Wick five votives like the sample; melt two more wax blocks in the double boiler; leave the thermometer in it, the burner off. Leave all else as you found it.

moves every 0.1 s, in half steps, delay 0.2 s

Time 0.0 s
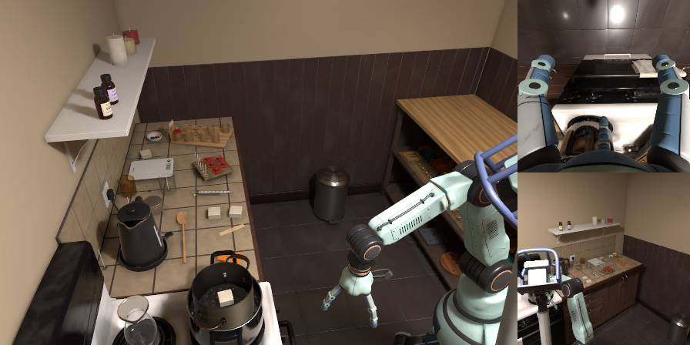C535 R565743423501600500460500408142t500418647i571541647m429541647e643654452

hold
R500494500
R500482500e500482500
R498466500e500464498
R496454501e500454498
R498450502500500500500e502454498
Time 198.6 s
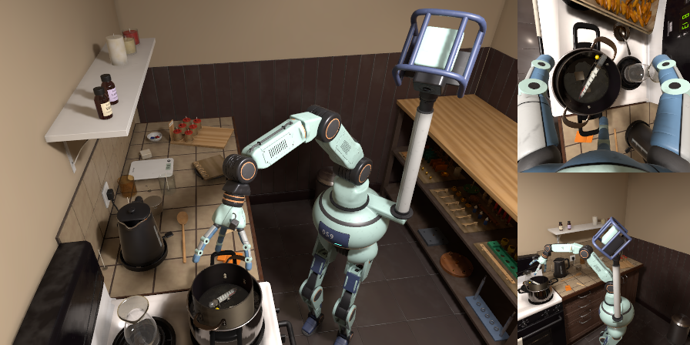C535 R470700431478584450408498538142t500418647i571541646m429541647e547644522

hold
hold
hold
hold
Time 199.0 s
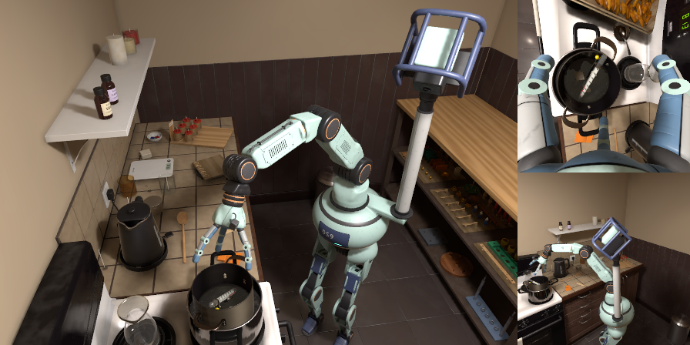C535 R470700431478584450408498538142t500418647i571541646m429541647e547644522

hold
hold
hold
hold
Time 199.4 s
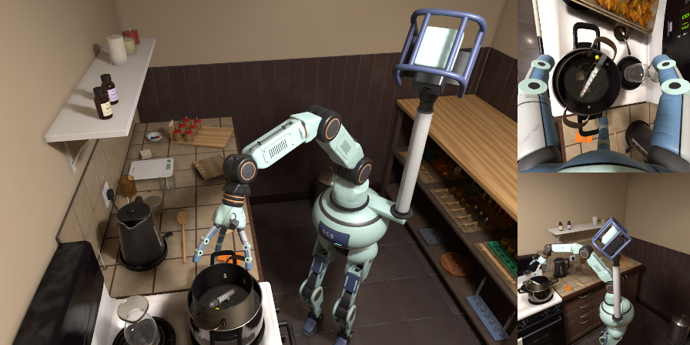C535 R470700431478584450408498538142t500418647i571541646m429541647e547644522

hold
hold
hold
hold
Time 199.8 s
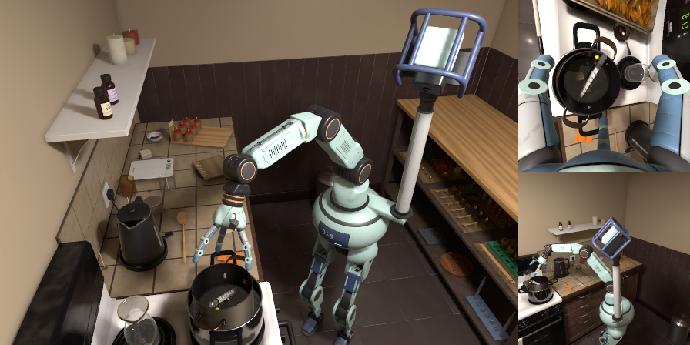C535 R470700431478584450408498538142t500418647i571541646m429541647e547644522

hold
hold
hold
hold
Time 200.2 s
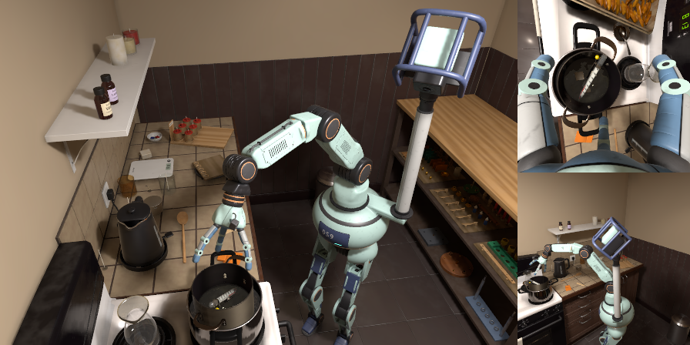C535 R470700431478584450408498538142t500418647i571541646m429541647e547644522

hold
hold
hold
hold
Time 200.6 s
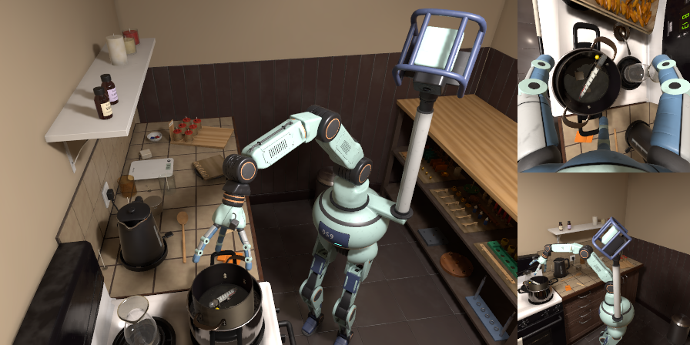C535 R470700431478584450408498538142t500418647i571541646m429541647e547644522

hold
hold
hold
hold
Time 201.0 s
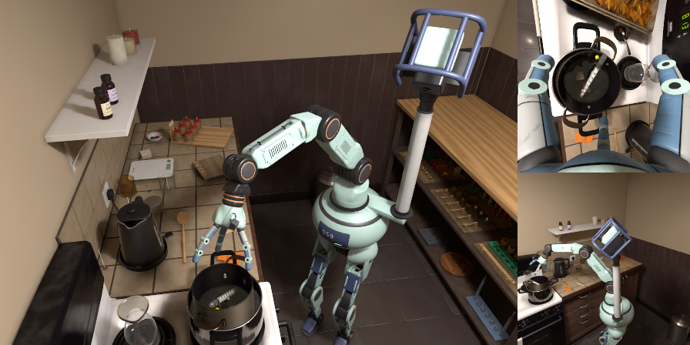C535 R470700431478584450408498538142t500418647i571541646m429541647e547644522

hold
hold
hold
hold
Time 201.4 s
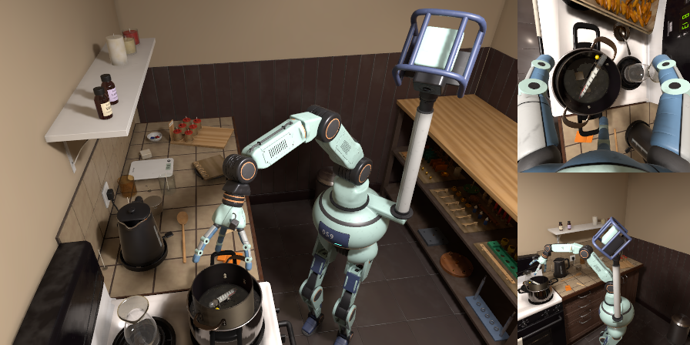C535 R470700431478584450408498538142t500418647i571541646m429541647e547644522

hold
hold
hold
hold
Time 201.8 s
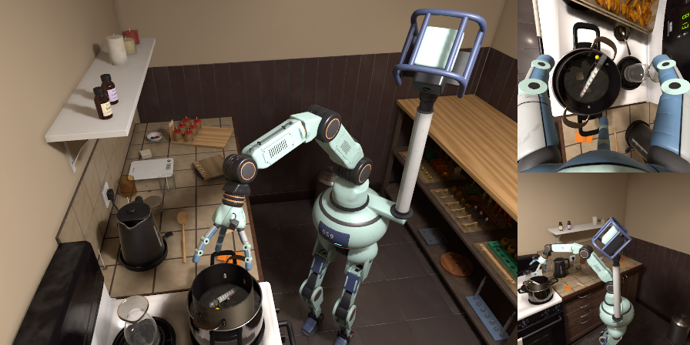C535 R470700431478584450408498538142t500418647i571541646m429541647e547644522

hold
hold
hold
hold
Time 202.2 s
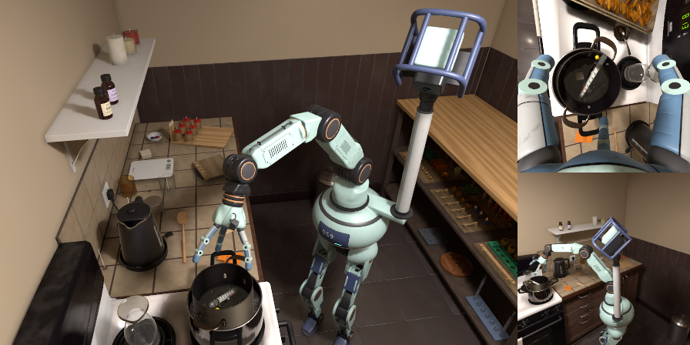C535 R470700431478584450408498538142t500418647i571541646m429541647e547644522

hold
hold
hold
hold
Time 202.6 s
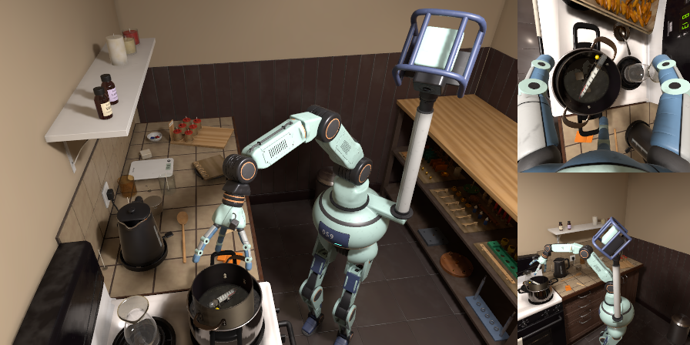C535 R470700431478584450408498538142t500418647i571541646m429541647e547644522

hold
hold
hold
hold
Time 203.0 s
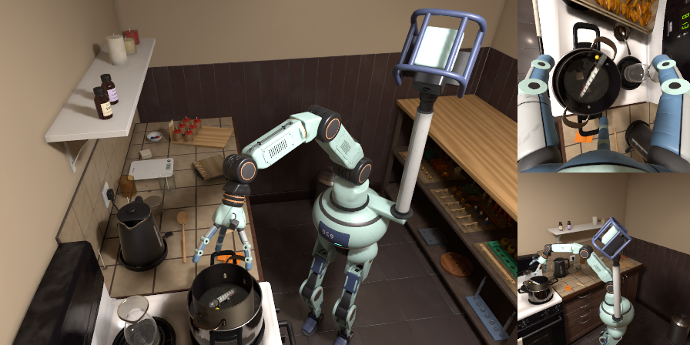C535 R470700431478584450408498538142t500418647i571541646m429541647e547644522

hold
hold
hold
hold
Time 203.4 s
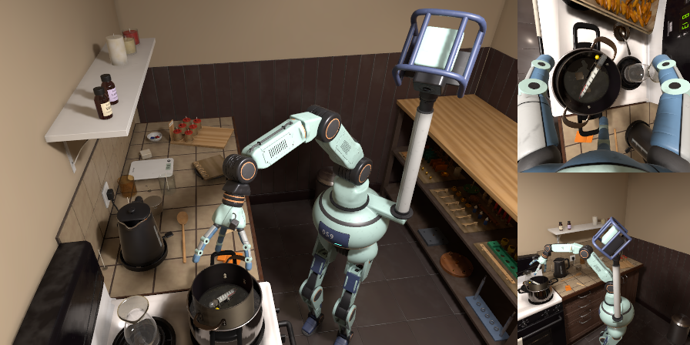C535 R470700431478584450408498538142t500418647i571541646m429541647e547644522

hold
hold
hold
hold
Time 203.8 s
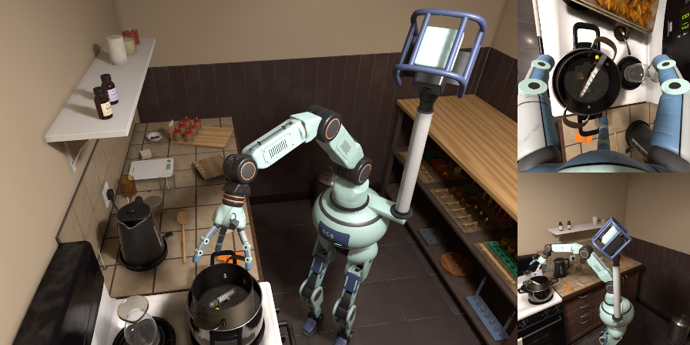C535 R470700431478584450408498538142t500418647i571541646m429541647e547644522

hold
hold
hold
hold
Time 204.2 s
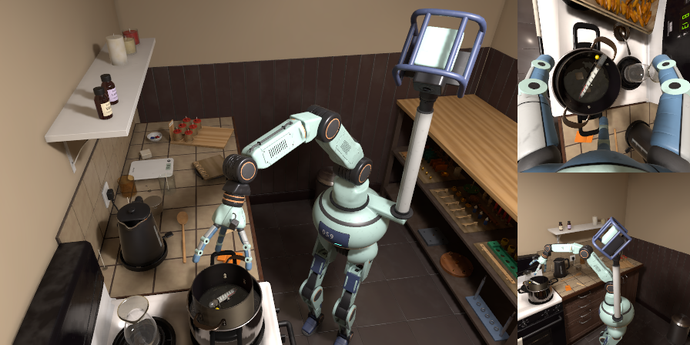C535 R470700431478584450408498538142t500418647i571541646m429541647e547644522

hold
hold
hold
hold
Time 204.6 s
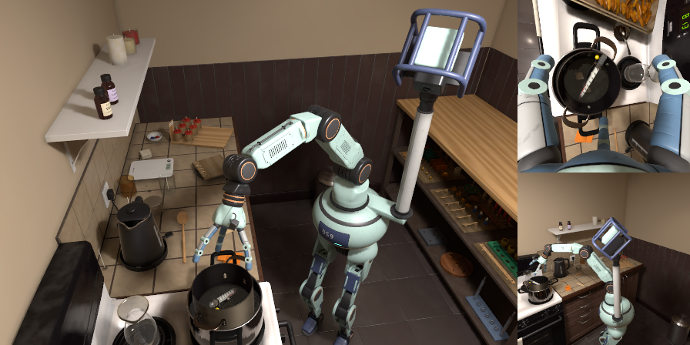C535 R470700431478584450408498538142t500418647i571541646m429541647e547644522

hold
hold
hold
hold
